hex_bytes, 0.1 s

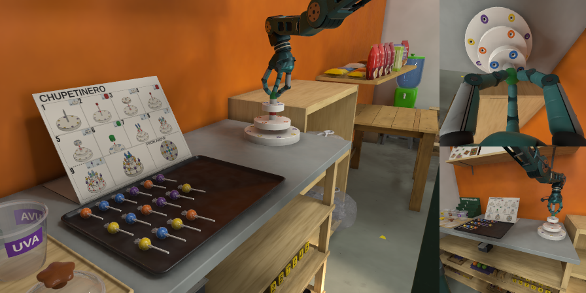R 207 233 1309, -18 96 21, -65 -28 71, 20, tips 0 -19 151, 15 9 150, -16 9 151. Base. Camera 1237, 0 33 94, 100 1 0

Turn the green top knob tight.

80080080080C748A7AF64800800800800800800800800800800800800
